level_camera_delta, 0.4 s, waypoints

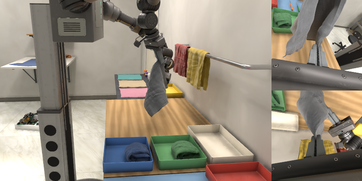R 126 170 1124, 35 91 23, -54 -1 84, 3. L 107 324 1190, -38 46 -80, -92 -20 33, 3. Base. Camera 537, 0 28 96, 100 -1 0

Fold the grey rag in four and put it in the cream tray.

R499506495499535504497 L505495510507504484497 B500500500
